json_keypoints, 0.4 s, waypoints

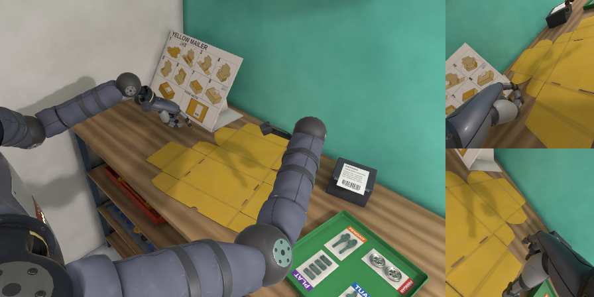R 706 -88 917, -15 -8 -98, 87 46 -17, 72, tips 15 -12 123, 15 105 124, 6 44 75, -10 41 67, -22 39 59. L 578 333 898, 9 -2 -100, -97 21 -9, 0, tips 33 -78 94, 29 -110 121, 5 -40 64, -10 -38 59, -22 -38 54. Base. Camera 133 -424 1501, 53 59 -61, 77 -64 6
{"right": {"points": [724.9, -79.0, 1035.0, 666.3, -109.4, 924.8, 746.4, -67.1, 908.9], "thumb": [15.1, -12.3, 123.0], "index": [15.1, 105.5, 123.7], "middle": [6.1, 43.9, 74.6], "ring": [-9.7, 40.5, 66.6], "little": [-21.6, 39.3, 59.4]}, "left": {"points": [567.5, 335.8, 1017.8, 568.0, 335.4, 897.3, 587.5, 331.2, 899.1], "thumb": [32.5, -78.2, 94.5], "index": [29.0, -110.0, 121.3], "middle": [5.0, -39.7, 63.7], "ring": [-9.8, -37.8, 59.0], "little": [-22.3, -37.7, 54.1]}, "base": [0.0, 0.0, 0.000]}

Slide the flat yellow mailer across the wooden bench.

{"right": {"points": [724.7, -78.2, 997.0, 666.5, -108.6, 886.6, 746.5, -66.5, 871.0], "thumb": [14.9, -12.0, 123.1], "index": [14.9, 105.7, 124.2], "middle": [6.1, 43.9, 74.5], "ring": [-9.8, 40.6, 66.5], "little": [-21.4, 39.3, 59.3]}, "left": {"points": [567.7, 336.0, 980.0, 567.7, 335.4, 859.6, 587.2, 331.3, 861.2], "thumb": [32.7, -78.1, 94.1], "index": [28.3, -109.9, 121.4], "middle": [5.0, -39.7, 63.6], "ring": [-10.2, -38.1, 59.1], "little": [-22.2, -37.8, 54.1]}}
